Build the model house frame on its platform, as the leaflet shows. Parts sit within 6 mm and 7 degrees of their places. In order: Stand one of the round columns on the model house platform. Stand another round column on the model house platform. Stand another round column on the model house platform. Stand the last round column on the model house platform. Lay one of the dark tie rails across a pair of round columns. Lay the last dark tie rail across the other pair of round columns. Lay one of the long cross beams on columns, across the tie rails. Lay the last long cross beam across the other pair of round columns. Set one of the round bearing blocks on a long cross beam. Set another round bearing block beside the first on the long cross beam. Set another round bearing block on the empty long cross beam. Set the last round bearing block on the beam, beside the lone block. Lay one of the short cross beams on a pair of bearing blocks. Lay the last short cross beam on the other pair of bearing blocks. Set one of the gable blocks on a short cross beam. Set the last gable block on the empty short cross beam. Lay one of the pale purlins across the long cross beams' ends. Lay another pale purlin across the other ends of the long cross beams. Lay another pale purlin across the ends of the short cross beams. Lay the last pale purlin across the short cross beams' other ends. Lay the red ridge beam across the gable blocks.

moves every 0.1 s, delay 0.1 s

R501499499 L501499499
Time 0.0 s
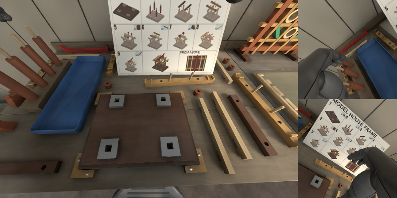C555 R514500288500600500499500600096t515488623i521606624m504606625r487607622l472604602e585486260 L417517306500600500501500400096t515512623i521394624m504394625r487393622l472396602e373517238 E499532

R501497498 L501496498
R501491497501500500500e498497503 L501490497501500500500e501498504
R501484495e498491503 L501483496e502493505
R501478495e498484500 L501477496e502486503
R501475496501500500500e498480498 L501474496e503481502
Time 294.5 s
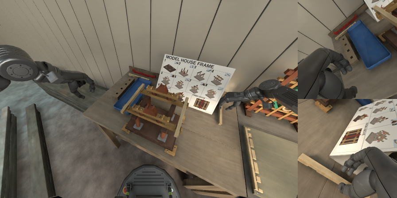C548 R622629345500600500410500544023t515528625i524566626m507566625r490540566l478539560e629559266 L428580331500600500458499409034t515478624i523429625m507429625r490460566l478461559e365547252 E500545

hold
R500501499
R500503499
R500507499
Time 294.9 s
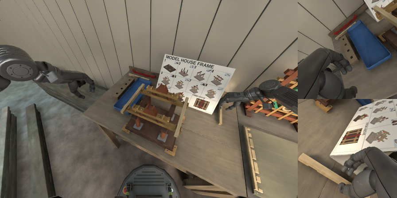C548 R622629345500600500410500544023t515528625i524566626m507566625r490540566l478539560e629559266 L428580331500600500458500409034t515478624i523429625m507429625r490460566l478461559e365547252 E500545

R500512499500501500500
R499514500
R499514500
R499512500
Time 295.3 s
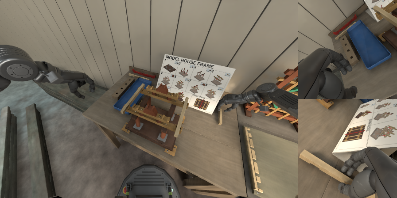C548 R622634345500600500410500545023t515528625i524566626m507566625r490540566l478539560e628561266 L428580331500600500458500409034t515478624i523429625m507429625r490460566l478461559e365547253 E500545

R500509499
R500505499
hold
hold
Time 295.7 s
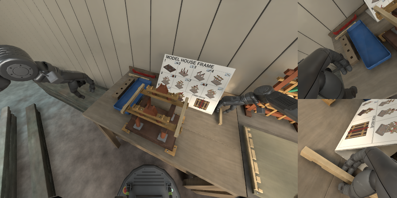C548 R622637345500600500411500545023t515528625i524566626m507566625r490540566l478539560e628563267 L428580331500600500458500409034t515478624i523429625m507429625r490460566l478461559e365547253 E500545

Rt500506499i500493499m500496500
hold
Rt500506500i500494500m500496501
Rt500504500i500495500m500496500
Rt500499500i499500500m500495500
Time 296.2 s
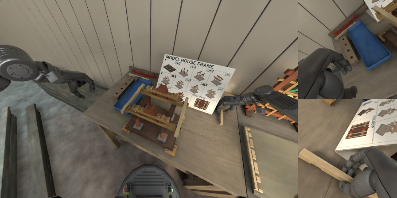C548 R622637345500600500410500545014t515532624i524560625m507562625r490540566l478539560e628563267 L428580331500600500458500409034t515478624i523429625m507429625r490460566l478461559e365547253 E500545

Rm500494500
Rt500504499i499497499m499499499
Rt501511498i500494499m499498499r500500498l501501499
Rt501517495i499492498m499497497r500500497l501501497
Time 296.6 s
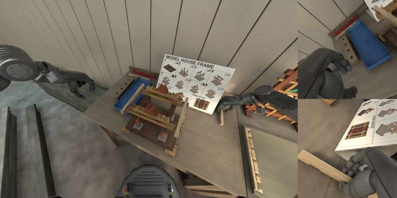C548 R622637345500600500410500545012t515531625i523559625m507558626r490540566l478539560e628563267 L428580331500600500458500409034t515478624i523429625m507429625r490460566l478461559e365547253 E500545

Rt502517494m500494497
R500495500t502516495i498492497r500500497l501500497
R500487500i499491497m500493497r500500497e502492499
R504483494t502514496l500500498
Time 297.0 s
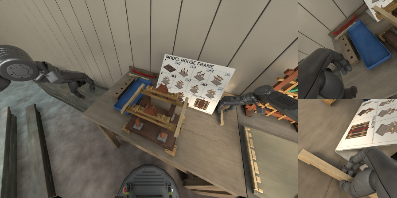C548 R622637345500600500410500545009t515534624i523558626m506559625r490540563l479540557e628563267 L428580331500600500458500409034t515478624i523429625m507429625r490460566l478461559e365547253 E500545

R510485483r500500497l500500498
R514489470
R515487460t502515495i498492497r500501497l500501498
R507483458
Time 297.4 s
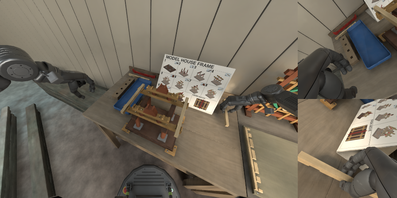C548 R625632339500600500410500545009t515534625i524557626m507559625r490540560l479540554e631559261 L428580331500600499458499409034t515478624i523429625m507429625r490460566l478461559e365547252 E500545

R493477463
R475472475499499501500r500501498l500501498
R462468485
R454465492
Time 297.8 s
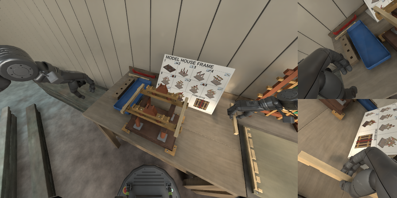C548 R623624325500600500410500544009t515534624i524557626m507559625r490541558l478541552e636554245 L428580331500600500458500409034t515478624i523429625m507429625r490460566l478461559e365547253 E500545

R451464496i498491497r500501499
R451465498
R450466500
R450466500
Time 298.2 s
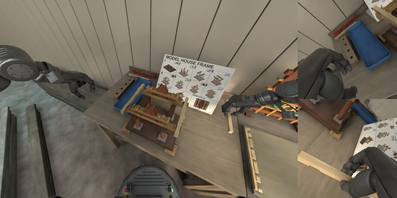C548 R605611323500600500410500544009t515534624i524557626m507559625r490542556l478541551e637552240 L428580331500600500458500409034t515478624i523429625m507429625r490460566l478461559e365547253 E500545

R450467500500499501500
R451467500
R451467500
R450467500e496493523
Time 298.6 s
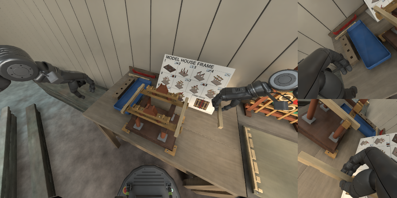C548 R586598323500600500410500543009t515534624i524557626m507559625r490542556l478541551e637551244 L428580331500600500458500409034t515478624i523429625m507429625r490460566l478461559e365547253 E500545

R449468500e495491525
R449469499
R449471497500499500500
R448471496
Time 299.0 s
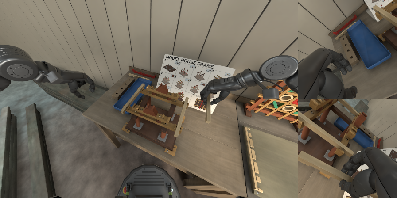C548 R566585323500600500410500543009t515534624i524557626m507559625r490542556l478541551e634548253 L428580331500600500458499409034t515478624i523429625m507429625r490460566l478461559e365547253 E500545

R447474495
R445478493e483486536
R444482490e480484536
R447488488t503515495i498490496m499494498r499501500e478484534
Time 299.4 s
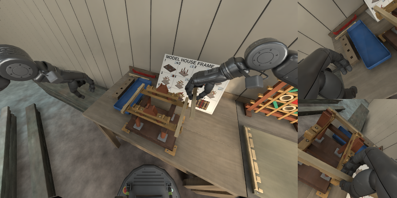C548 R546575321500600500409500542009t515534624i524557626m507559625r490542556l478541551e629544267 L428580331500600500458500409034t515478624i523429625m507429625r490460566l478461559e365547253 E500545

R453495487e478486530
R465503490
R479510493
R492511497
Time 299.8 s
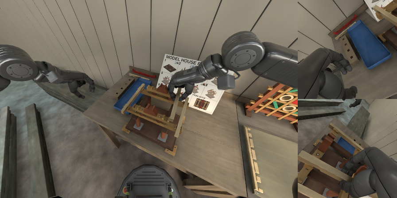C548 R527573316500600500409501542009t515534624i524557625m506559625r490543556l478541551e621538279 L428580331500600500458500409034t515478624i523429625m507429625r490460566l478461559e366547253 E500545

R499506498
hold
hold
hold
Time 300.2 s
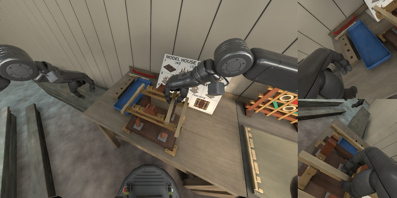C548 R525576315500600500409500542009t515534624i524557625m506559625r490543556l478541551e620539281 L428580331500600500458500409034t515478624i523429625m507429625r490460566l478461559e365547252 E500545

hold
hold
R502500500
hold
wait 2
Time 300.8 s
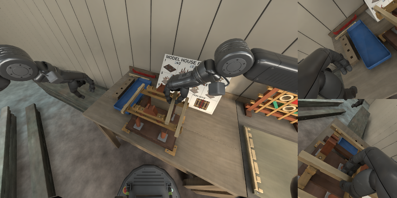C548 R525576316500600500409500542009t515534624i524557625m506559625r490543556l478541551e620540280 L428580331500600500458500409034t515478624i523429625m507429625r490460566l478461559e365547252 E500545

R500503499502505500500
R499507499503508501500
R499510498503507501500
R500512499
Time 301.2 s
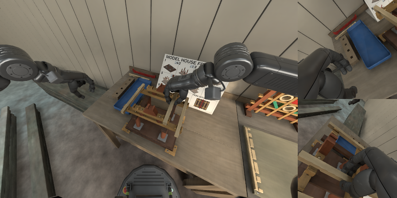C548 R525578316499600502412498548009t515534624i524557625m506559625r490543556l478541551e620540280 L428580331500600500458500409034t515478624i523429625m507429625r490460566l478461559e365547252 E500545

R500512499
R501511500
R501506499
R501502499
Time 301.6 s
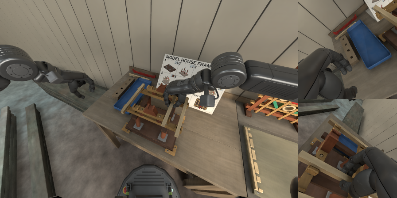C548 R525583316499600503413498550009t515534624i524557625m506559625r490543556l478541551e621542280 L428580331500600500458500409034t515478624i523429625m507429625r490460566l478461559e365547252 E500545

hold
hold
Rt502508498i499495498m500497499 L498506508500498500500t500496500i501505500m500504500
Rt500499500i500499500m500499500 L495514519500496500500
Ri500501500m500501500 L492523531500492500500i500504500m500504501
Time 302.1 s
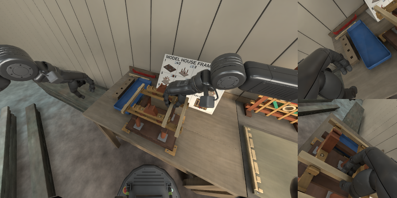C548 R525583316499600503413498549010t515534624i524557625m506559626r490543556l478541551e621542280 L428581332500600500459500409032t515477624i523430625m507430625r490460566l478461559e366547253 E500545

Rt500499500i500502500m500502500 L490528538500489500500t500501500m499500500
Rt500498500i500502500m500502500 L489532542501487500500t500496499i499503499m499502499r500499499l501500499
Rt500497500i500503500m500503500 L488534543501485501500t500500501i500501500m500501500r500499500l501500500
Rt500495500i500506500m500505500r500499502l500500502 L488533543501484501500t500499500i500501500m500501500
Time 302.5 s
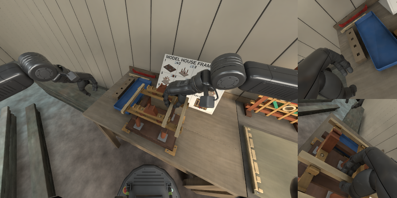C548 R525583316499600503413498549014t515531625i524560626m506561626r490543556l478541551e621542280 L424592346500600499471499404025t515474624i523435625m506433625r490460566l479461559e368549261 E500545

Rt500497500r500498506l500499503 L488533543501483500500t500494499i500503499m500503499r500500498l500500499e515507530
Rr500499505l501497504 L488533543501484500500t500499500i500499500m500501500r500501500l500500501
Rl501498505 L487532543501484500500l500500501
Rt501500500r500500502l500500503 L488532543501485501500m500499501r500500501l500500501
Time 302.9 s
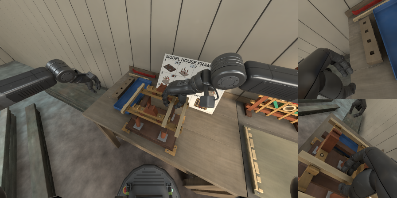C549 R525583315499600503413498549023t514528625i524565626m506566626r490541561l478540554e621542279 L419605362500600499492499400019t515470623i523437625m506436624r490460565l479461559e374552272 E500545

Rr500500502l500500503 L488531540501487501500
Rr500500502 L490526534501490501500
R500498499r500500502l501500502 L493518525501494500500
R500489499r500500502 L496508514501497500500
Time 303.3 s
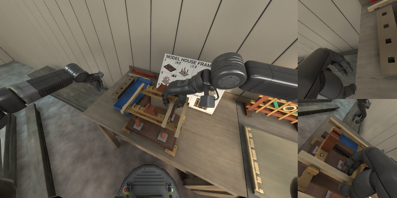C549 R525583315499600503413498549023t515528625i524565626m506566626r490541563l478539558e621542279 L414617378500600499509499400023t515472624i523434625m506435625r490460566l479461560e382557283 E500545

R502480499500501500500
R510477502500503500500r500499501
R520480506499507500500
R535485511499512500500r500499501e515497478
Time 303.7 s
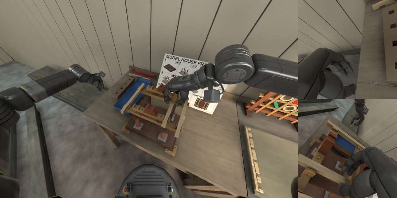C549 R526577316499600503414498551023t515528625i524566626m506566626r490541565l479539559e621540278 L413620382500600500512500401023t515472624i523434625m506435625r490460566l479461560e385558286 E500545

R545489515499516500500e518499470 L501499499
R549496515499518500500
R548502514499519500500
R547508514499519499500
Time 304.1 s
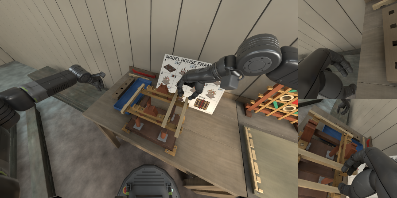C549 R541573321499600502425498566023t515528625i524566626m506566626r490540566l479539559e628540268 L413620382500600500512500401023t515472624i523434625m506435625r490460566l479461560e385559286 E500545

R546511514499519499500
R547513514499519499500
R547511514500517500500
R540508512500513500500
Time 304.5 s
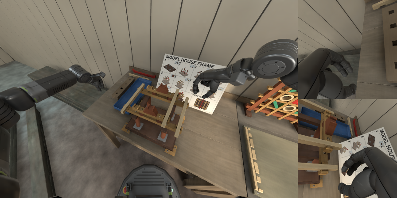C549 R559577327500600500445500584023t515528625i524566626m506566626r490540566l479539559e633544258 L413620382500600500512500401023t515472624i523434625m506435625r490460566l479461560e385559286 E500545

R531505509500509500500
R517502505500505499500
hold
hold
